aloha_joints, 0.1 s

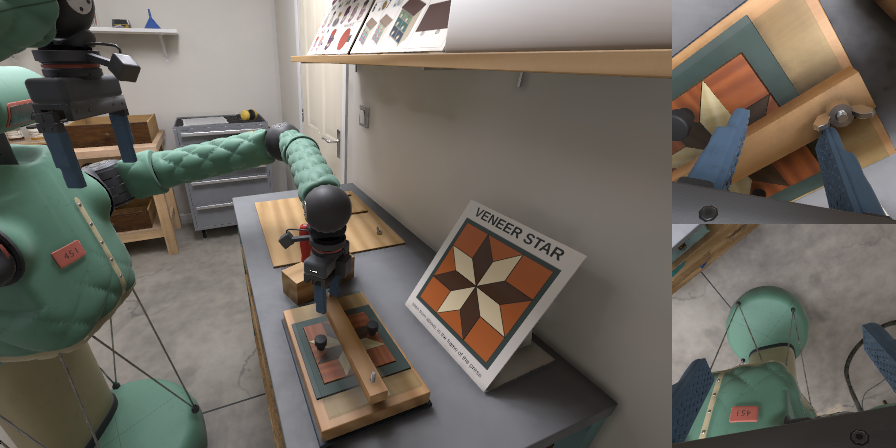R joints 137 55 -86 126 -43 105 -101, 429 -206 410, 0 0 -100, 0 -100 0, 110. L joints 102 15 -95 92 101 -88 -129, 756 -130 101, 0 0 -100, 42 91 0, 50. Torso joints 524. Camera 783 -668 553, -2 89 -45, 100 2 0
[1.786, 0.265, -1.652, 1.603, 1.771, -1.541, -2.246, 0.46, 2.385, 0.955, -1.507, 2.204, -0.743, 1.840, -1.759, 1.00, 0.524]

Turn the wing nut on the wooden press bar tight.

[1.789, 0.278, -1.647, 1.659, 1.771, -1.533, -2.203, 0.45, 2.385, 0.954, -1.507, 2.204, -0.743, 1.840, -1.759, 1.00, 0.524]
